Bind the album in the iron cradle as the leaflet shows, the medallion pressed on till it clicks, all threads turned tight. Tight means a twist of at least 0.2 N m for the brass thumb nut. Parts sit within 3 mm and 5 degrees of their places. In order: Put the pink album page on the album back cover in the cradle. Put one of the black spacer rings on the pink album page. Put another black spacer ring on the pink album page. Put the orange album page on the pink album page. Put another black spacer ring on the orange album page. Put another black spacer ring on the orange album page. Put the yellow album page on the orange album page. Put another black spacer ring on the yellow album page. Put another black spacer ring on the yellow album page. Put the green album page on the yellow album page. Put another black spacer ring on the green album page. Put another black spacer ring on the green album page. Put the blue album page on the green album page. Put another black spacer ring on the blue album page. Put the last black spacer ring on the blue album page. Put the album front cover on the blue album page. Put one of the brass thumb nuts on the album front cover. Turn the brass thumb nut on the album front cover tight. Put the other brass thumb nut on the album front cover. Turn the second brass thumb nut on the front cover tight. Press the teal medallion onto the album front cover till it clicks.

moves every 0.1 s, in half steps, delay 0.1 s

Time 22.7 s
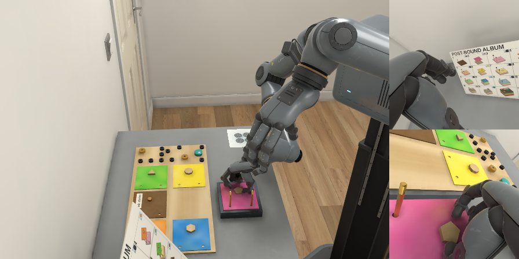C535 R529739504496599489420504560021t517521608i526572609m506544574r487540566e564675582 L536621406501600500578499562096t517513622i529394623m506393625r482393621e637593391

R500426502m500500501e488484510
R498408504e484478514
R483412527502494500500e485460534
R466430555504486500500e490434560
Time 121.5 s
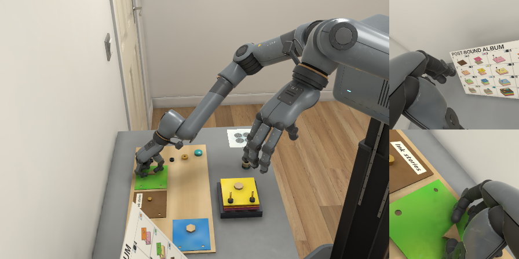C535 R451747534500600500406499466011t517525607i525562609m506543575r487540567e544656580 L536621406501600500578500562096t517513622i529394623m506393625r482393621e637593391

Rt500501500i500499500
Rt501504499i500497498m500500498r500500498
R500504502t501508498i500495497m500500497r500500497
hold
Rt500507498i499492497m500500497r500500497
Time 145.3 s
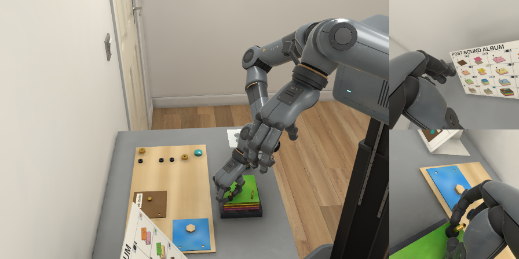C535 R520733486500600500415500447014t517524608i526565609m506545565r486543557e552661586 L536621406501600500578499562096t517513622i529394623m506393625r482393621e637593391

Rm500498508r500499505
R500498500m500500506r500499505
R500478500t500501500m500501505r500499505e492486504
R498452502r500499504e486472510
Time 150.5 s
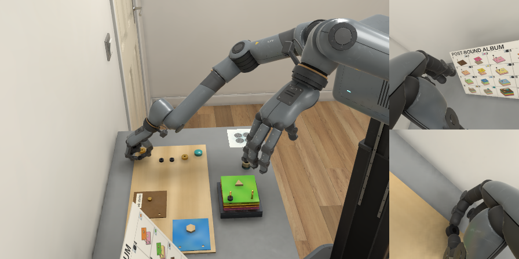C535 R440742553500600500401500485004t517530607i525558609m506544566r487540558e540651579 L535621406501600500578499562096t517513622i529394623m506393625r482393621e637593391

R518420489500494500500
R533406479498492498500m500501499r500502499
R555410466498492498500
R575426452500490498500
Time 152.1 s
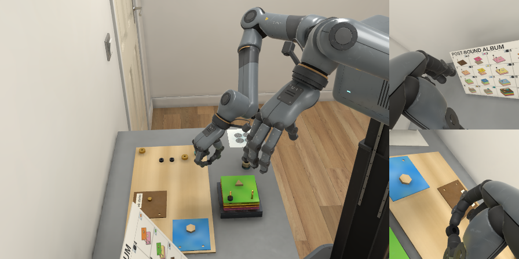C535 R509715506500600500411500454005t517530607i525558609m506545563r486543556e552635600 L536621406501600500578499562096t517513622i529394623m506393625r482393621e637593391

R598498433500490500500
R596498433500492500500e501572472
R590500439498492500500
R579506448498494500500
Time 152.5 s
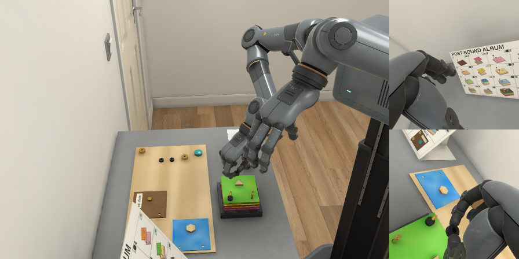C535 R528715493499600500414500449005t517530607i525558609m506545563r486543556e552647596 L536621406501600500578500562096t517513622i529394623m506393625r482393621e637593391

R551516465500496498500
R524522483
R506516496
R502506500
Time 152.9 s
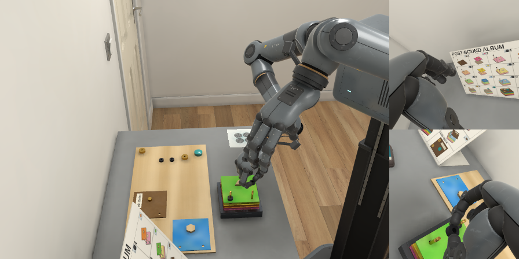C535 R537719487500600500415500447005t517530607i525558609m506545563r486543556e554658590 L536621406501600500578499562096t517513622i529394623m506393625r482393621e637593391

hold
hold
R500512500
R502524500
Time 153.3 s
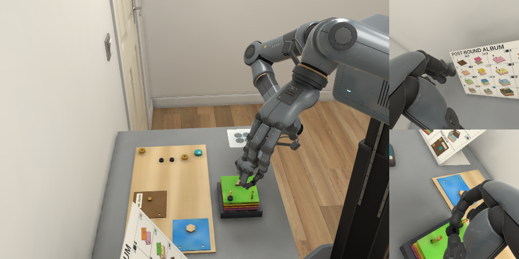C535 R537719487500600500415500447005t517530607i525558609m506545563r486543556e554659590 L536621406501600500578500562096t517513622i529394623m506393625r482393621e637593391

R502526500
R502522500
R500518500
R500512500
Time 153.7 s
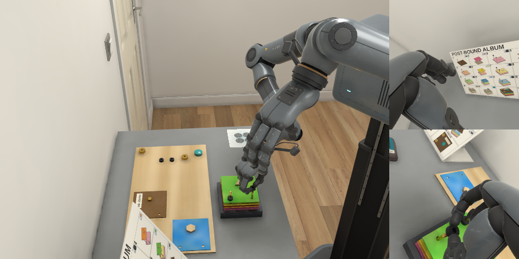C535 R538725486500600500415500447005t517530607i525558609m506545563r486543556e556661589 L536621406501600500578499562096t517513622i529394623m506393625r482393621e637593391

R500510500
R500512500e498502496
R500514500e498504496
R500516500e502506496
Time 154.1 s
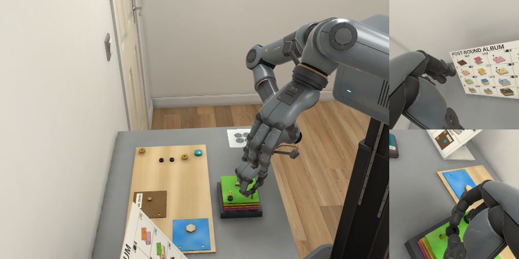C535 R537728486500600500415500447005t517530607i525558609m506545563r486543556e556662589 L536621406501600500578500562096t517513622i529394623m506393625r482393621e637593391

R502522500e504508496
R502524500
R500522500
R500516500
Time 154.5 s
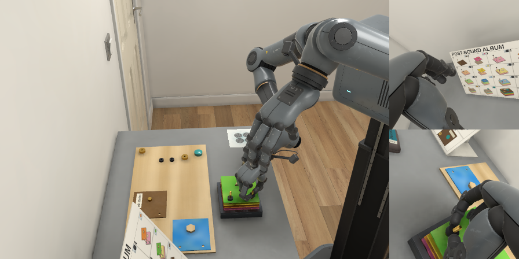C535 R538732486500600500415500447005t517530607i525558609m506545563r486543556e557664588 L536621406501600500578499562096t517513622i529394623m506393625r482393621e637593391

R500510500
hold
hold
hold
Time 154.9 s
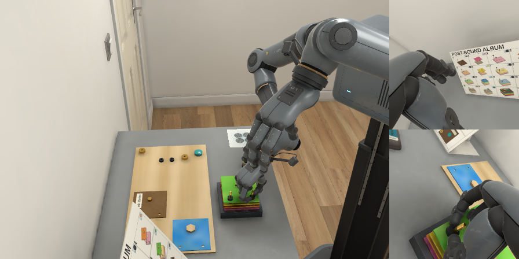C535 R538734486500600500415500447005t517530607i525558609m506545563r486543556e557664588 L536621406501600500578500562096t517513622i529394623m506393625r482393621e637593391

Rt501504499i500495498
R500498500t500501500i500498499
Rt500499500i500501500
Rt500498500
Rt500498500i500502500
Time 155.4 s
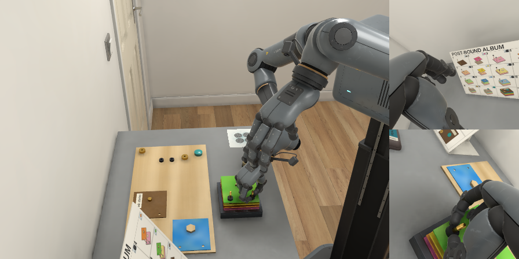C535 R538734486500600500415500447006t517529607i525559609m506545563r486543556e557664588 L536621406501600500578499562096t517513622i529394623m506393625r482393621e637593391

Rt500497500i500502500
Rt500494500i501508500m500500502r500499502
Rt500490500i501513500m500499505r500499505
Rt500489502i501515500m500498507r500499505
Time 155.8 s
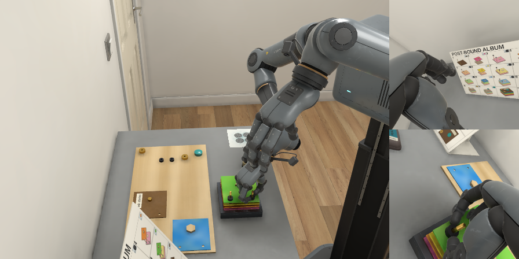C535 R538734486500600500415500447011t517526607i525562609m506545564r486543556e557664588 L536621406501600500578499562096t517513622i529394623m506393625r482393621e637593391

Rt500493501m500499508r500499505
Rm500500506r500499505
Ri500502500m500501504r500499505
R502496500m500500502r500499504
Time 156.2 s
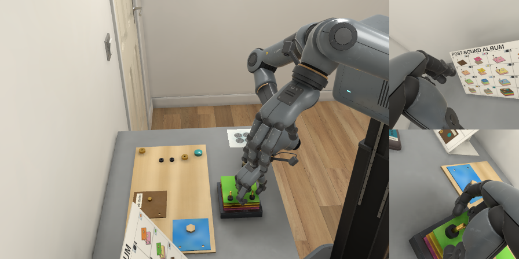C535 R538734486500600500415500447028t517516608i527576609m506544573r487541564e557664588 L536621406501600500578499562096t517513622i529394623m506393625r482393621e637593391

R502478500
R498456500500502500500m500500501
R486432496500504500500
R470422491500508500500e472476493
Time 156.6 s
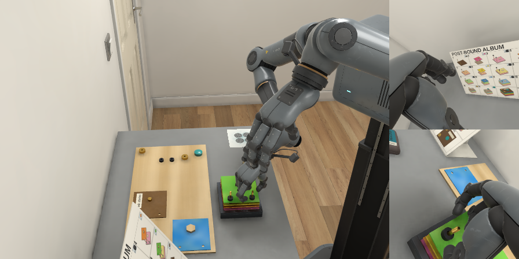C535 R537727486500600500415500448028t517516608i527577609m506544575r487540567e555662589 L536621406501600500578499562096t517513622i529394623m506393625r482393621e637593391

R441442478502518500500e467494471
R413470467502528500500e469518449
R399490459500536500500e472530435
R397500459500542502500e474534425
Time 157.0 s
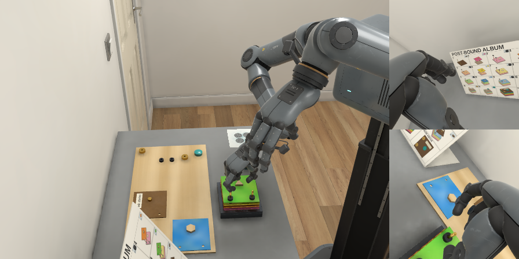C535 R523716481500600500407500462028t517516608i527577609m506544575r487540567e549664579 L536621406501600500578500562096t517513622i529394623m506393625r482393621e637593391

R399512461500544502500e478532419
R403524463500544502500
R409542465500542502500
R419562468500538502500
